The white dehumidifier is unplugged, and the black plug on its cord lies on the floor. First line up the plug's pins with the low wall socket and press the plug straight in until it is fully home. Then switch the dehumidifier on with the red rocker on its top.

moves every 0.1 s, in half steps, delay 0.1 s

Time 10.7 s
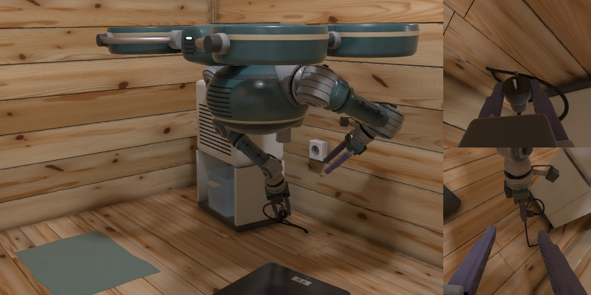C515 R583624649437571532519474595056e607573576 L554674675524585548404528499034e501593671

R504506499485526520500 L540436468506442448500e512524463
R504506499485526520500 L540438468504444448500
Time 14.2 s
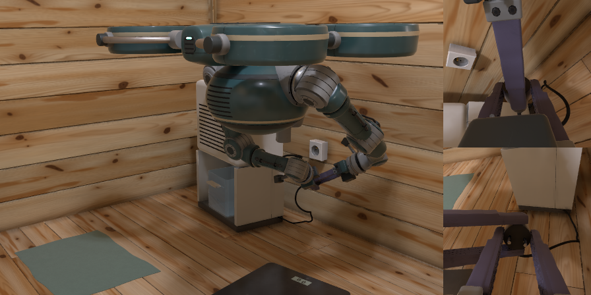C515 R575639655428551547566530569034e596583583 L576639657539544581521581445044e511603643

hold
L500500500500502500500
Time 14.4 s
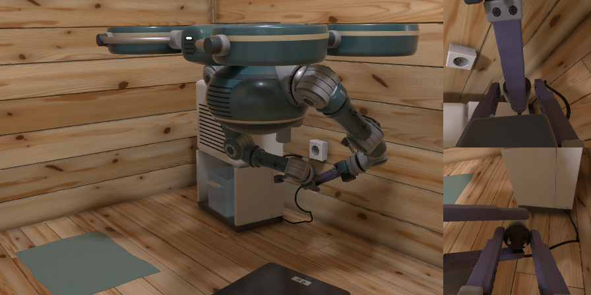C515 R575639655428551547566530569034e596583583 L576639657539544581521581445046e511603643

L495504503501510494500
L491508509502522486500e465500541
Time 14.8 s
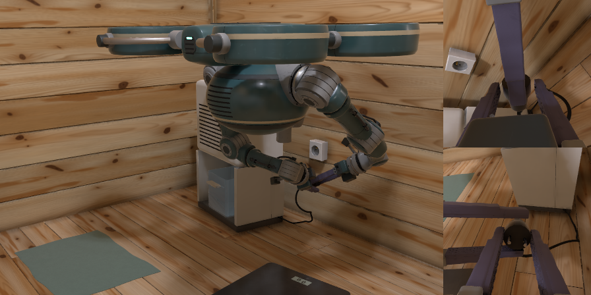C515 R575639655428551547566530569034e596583583 L575641658552540576521580444046e505603650

R500500502509494495500 L486510510505554466500
R500500500518488491500 L491506505504560464500
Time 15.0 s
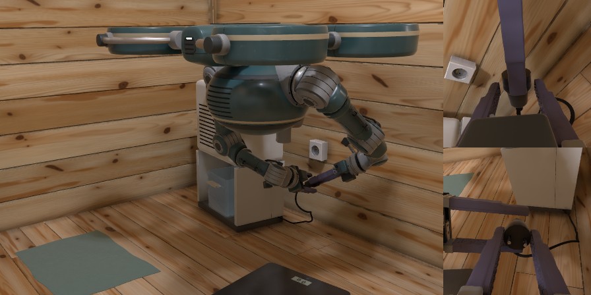C515 R575639655428551547566527570034e596583583 L574642659568532566520579442046e498601657

R500498500529478480500 L498502500504562462500
R500500500541470472500 L503500496504560464500
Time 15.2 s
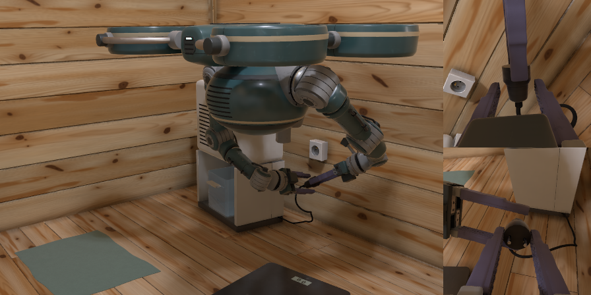C515 R575639656428551547562518576034e596583583 L573642659583521551517577439046e493598664

R502500500545468471500 L503498494503550470500
R502500498541472474500 L503498494502538478500
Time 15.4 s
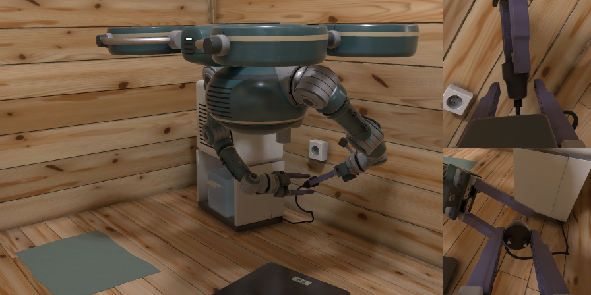C515 R575639656428551547554500584034e596583583 L573642659593511535514577437046e492596667

R500498498532478479500 L503498494501528484500
R500500498523484485500 L503500496500518490500
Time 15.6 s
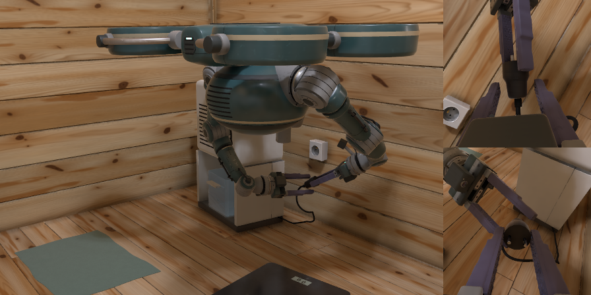C515 R575639656428551547547486587034e596583582 L573642659596506526512576436046e492595669

R500500498513490492500 L500500498501510494500
hold
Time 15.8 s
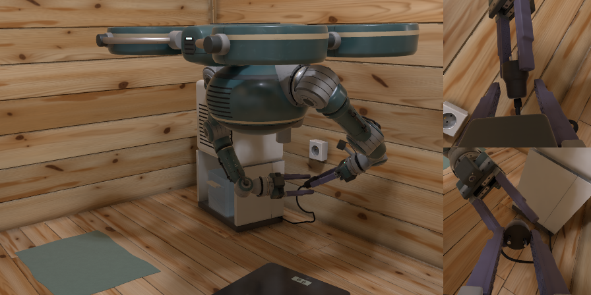C515 R575639655428551547543480588034e596584583 L574642658598504522511576436046e493595669

hold
hold
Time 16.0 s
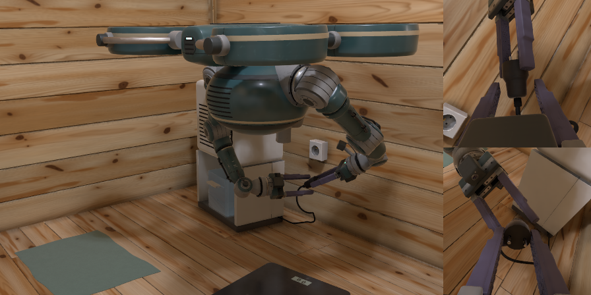C515 R575639655428551547542479588034e596584583 L573642658598503521511576436046e493595669

hold
L502498500500500500460
L502498500500500500460
L500500500500500500460
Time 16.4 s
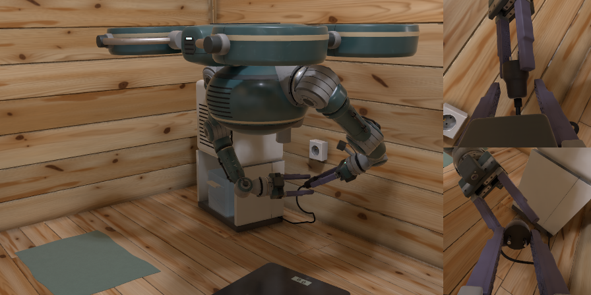C515 R575639655428551547543479588034e596584583 L574642658598503521511576436040e493594669

L500500500500500500460
hold
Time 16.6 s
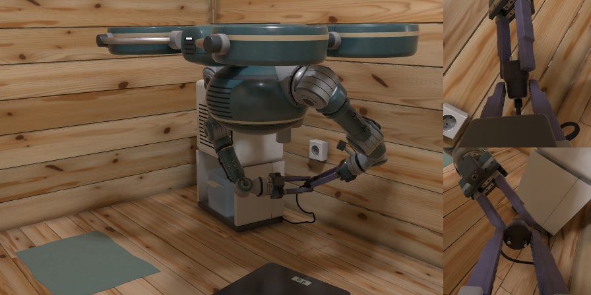C515 R575639655428551547542479588034e596583583 L573642659598504522511576436027e493594669

hold
hold
hold
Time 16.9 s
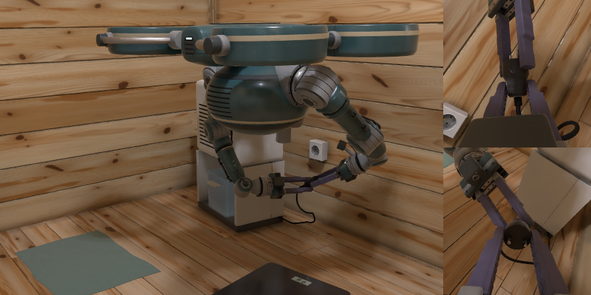C515 R575639655428551547542479588034e596583583 L574642659598504522511576436026e493594669

hold
hold
R500500502500502500522
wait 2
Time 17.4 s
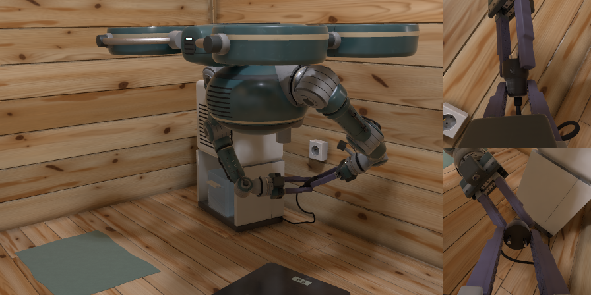C515 R575639655428551547543479588036e596584582 L574642659598504521511576436026e493594669

R500502500
hold
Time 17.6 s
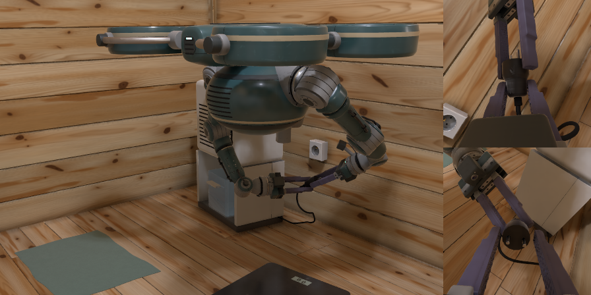C515 R575639656428551547543479588054e596584582 L574642658598503521511576436026e493594669

hold
R509494493
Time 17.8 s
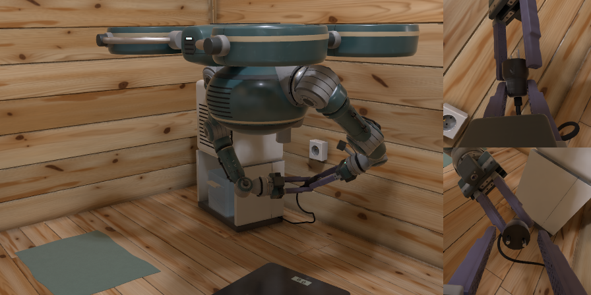C515 R575639656428551547543479588056e596584582 L574642658598503521511576436026e493594669

R525482484 L500500500
R545470471 L499504506500498500500
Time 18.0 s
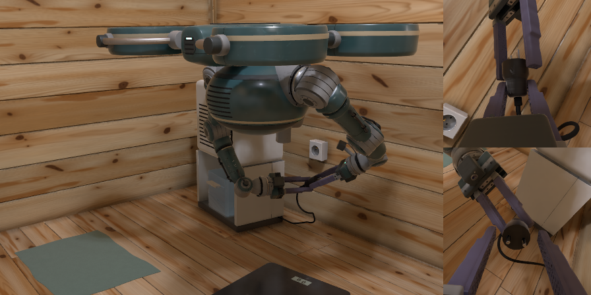C515 R575638655428551547543479588056e597583581 L574642659598503521511576436026e493594669

R561458461 L499510518498494502500
R564456458 L503516545496480510500
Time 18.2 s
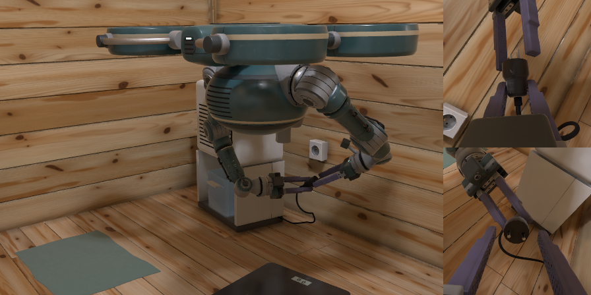C515 R580635652428551547543479588056e600582577 L573642659597504522512576436026e493595669

R554462464 L513520581493460521500e507496507
R539474474 L518516604491444529500e513494508
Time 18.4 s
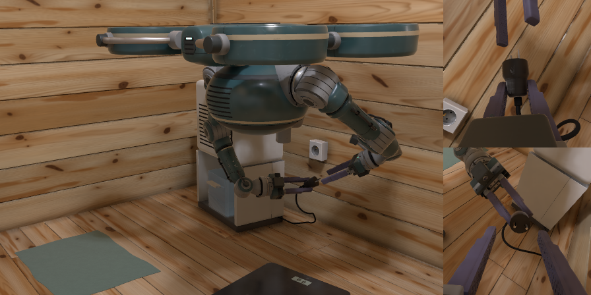C515 R586631648428551547543479588056e603580574 L574644664595507529514575436026e493594669

R525482484 L519508606489440531500
R513490492 L513498597489440531500
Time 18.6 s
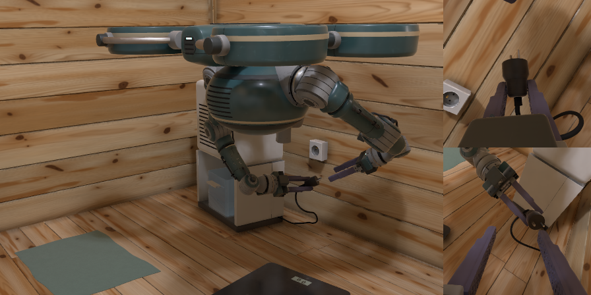C515 R589629646428551547543479588056e604579573 L575645672589515542517575436026e494594670

R507496495 L507488594489438531500
L499480593491436531500
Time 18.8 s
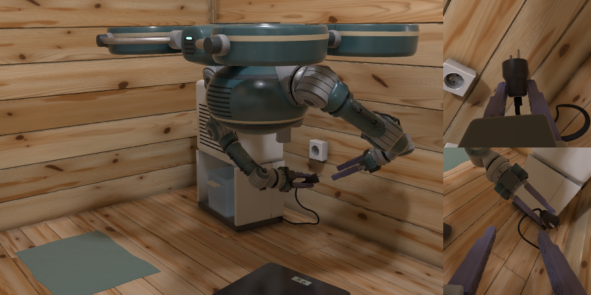C515 R591628645428551547543479588056e605578573 L577645683574528561524575438026e497594670

L493470592491434531500
L488462587491436531500e564490502
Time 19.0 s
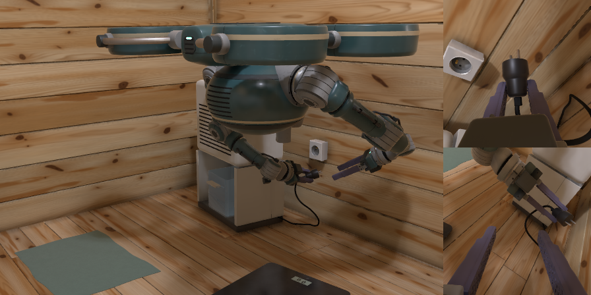C515 R591628644428551547543479588056e605578573 L577643692556536574529575441026e502593670

L485454583493438529500
L486450575494448525500
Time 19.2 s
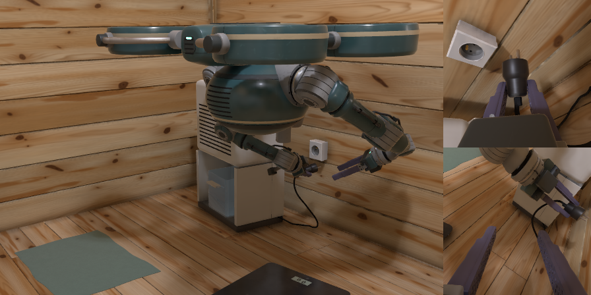C515 R591628644428551547543479588056e605578573 L576639700536544583533577445026e508592671

L490452563495458519500
L500462551498474512500
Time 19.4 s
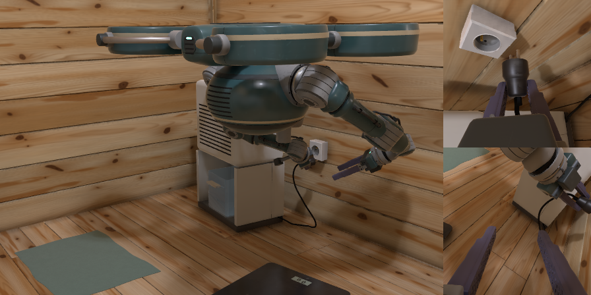C515 R591628645428551547543479588056e605578573 L574634707518548586536578449026e514590671

L508476538499486506500
L512488524
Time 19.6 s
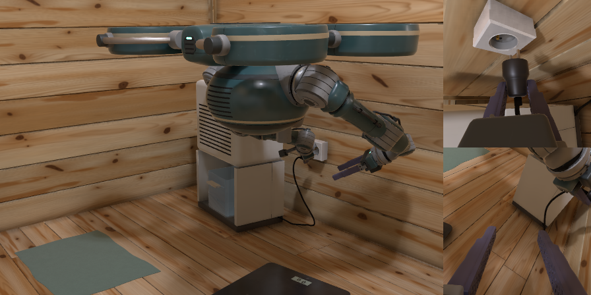C515 R591628645428551547543479588056e605578573 L575631712509549587537579452026e517588671

L508494511
hold
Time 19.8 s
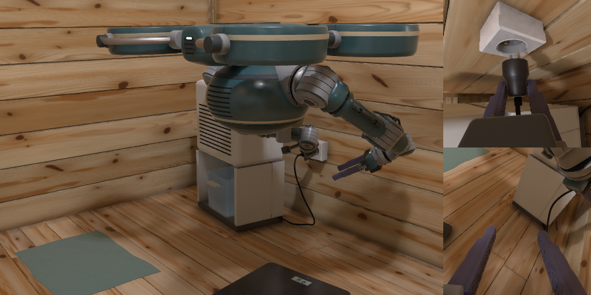C515 R591628645428551547543479588056e605578573 L576630714507549587537579452026e518588671

hold
L500500500502500500500
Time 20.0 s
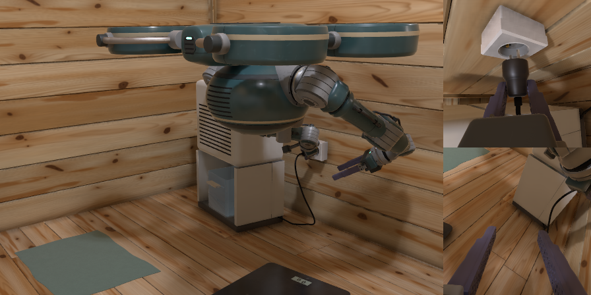C515 R591628644428551547543479588056e605578573 L576630714508549587537579452026e518588671

L502498502502500502500
L503498505501498504500
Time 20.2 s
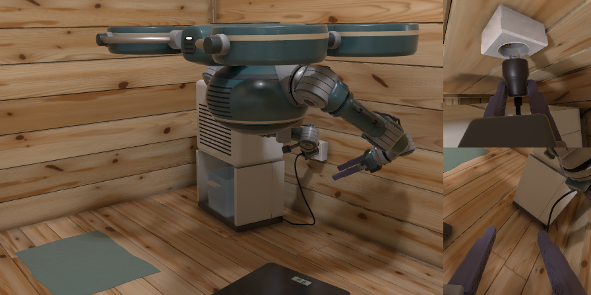C515 R591628644428551547543479588056e605578573 L576630714507549587537580452026e518588671

L507498507
L509498509
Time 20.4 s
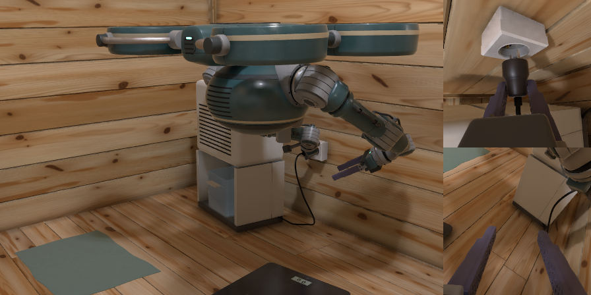C515 R591628645428551547543479588056e605578573 L576630715506549587536580453026e519588671

L511498508
L511500508
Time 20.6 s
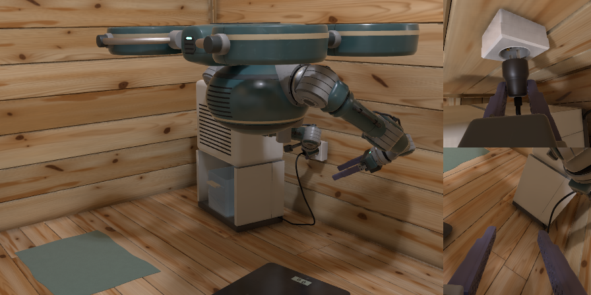C515 R591628644428551547543479588056e605578573 L577629716506549587536580453026e520587671

L511500508
L511500510
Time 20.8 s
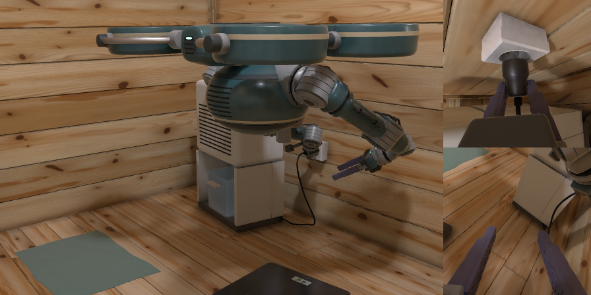C515 R591628645428551547543479588056e605578573 L578630716506549587536580453026e521587670

L511498508
L511498508
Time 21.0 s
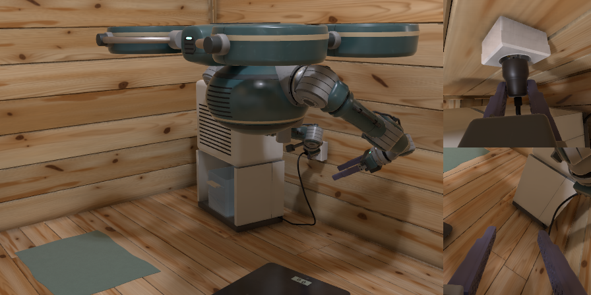C515 R591628644428551547543479588056e605578573 L579630717506549587536580453026e522586670

L511498508
L511500510
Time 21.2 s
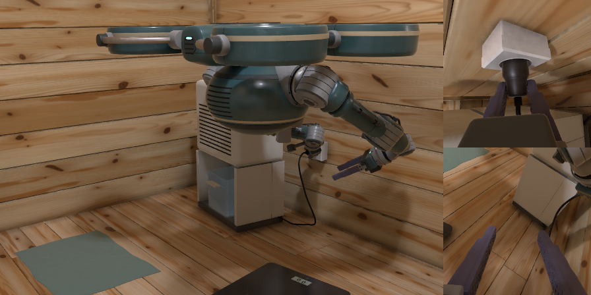C515 R591628644428551547543479588056e605578573 L580629718506549587536580453026e523586670

L511500510
L511500508
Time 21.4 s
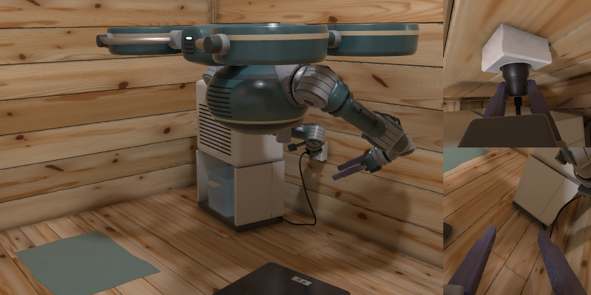C515 R591628644428551547543479588056e605578573 L581629719506549587536580453026e524586670

L511500508
L511498508
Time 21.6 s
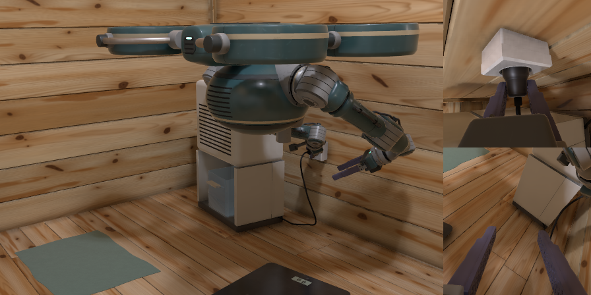C515 R591628644428551547543479588056e605578573 L582630719506549587536580453026e525585669

L513498510
L516498513
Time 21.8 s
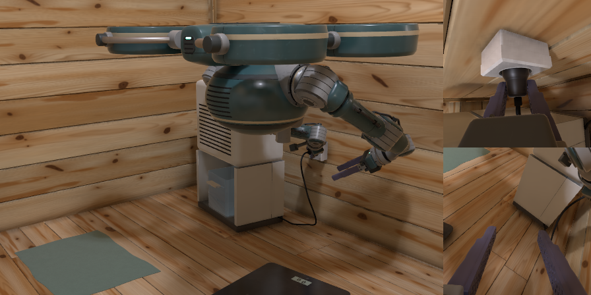C515 R590628644428551547543480588056e605578573 L582630719505549587536580453026e526585669

L522498516
L525496518
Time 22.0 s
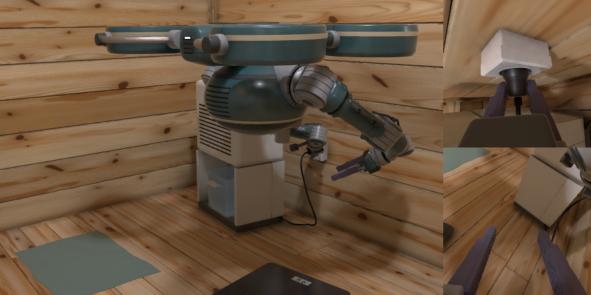C515 R590628643428551547543480588056e605578573 L582630719505549587536581453026e527585668

L529496521
L533496523
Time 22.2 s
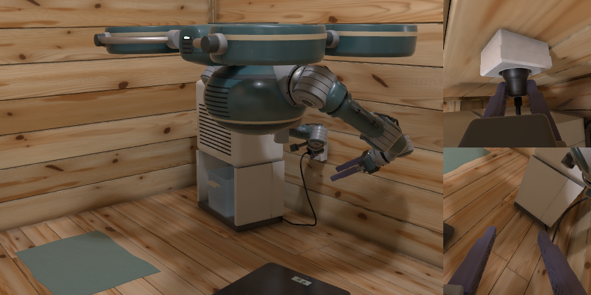C515 R589628643428551547543480588056e605578573 L582630720504549587536581453026e528584668

L536496526
L516494511500502498500
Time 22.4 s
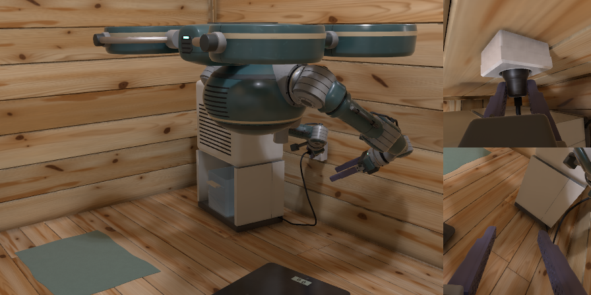C515 R588628643428551547543480588056e605578573 L582630720503549587536581453026e530584667

L516496511
hold
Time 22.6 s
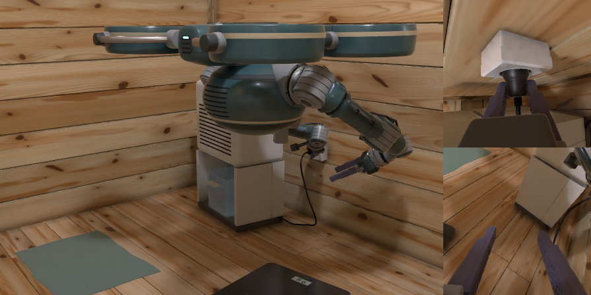C515 R590628644428551547543480588056e605578573 L582630720503549587536581453026e528585668

hold
L516496513503504496500
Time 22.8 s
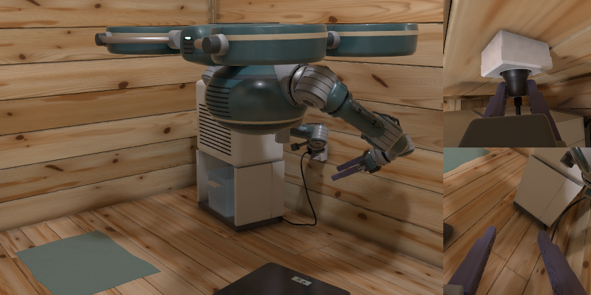C515 R590628644428551547543480588056e605578573 L582630720503549587536581453026e528584668

hold
L515498510503506496500
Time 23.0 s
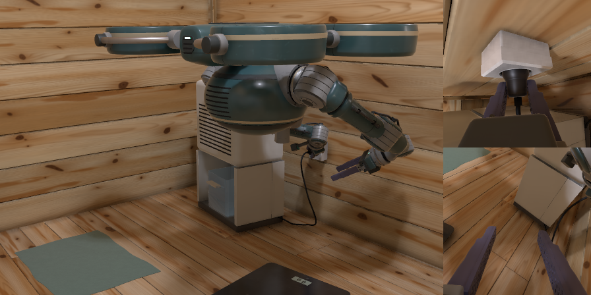C515 R590628644428551547543480588056e605578573 L582630720504549587536581453026e528584668

L509498508
L506498503
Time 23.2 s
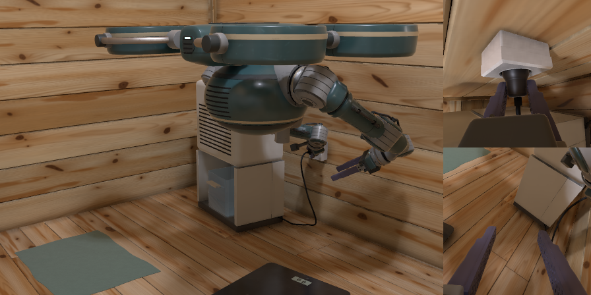C515 R590628644428551547543480588056e605578573 L582630720505548587536581453026e527585668

L506498503500502498500
hold
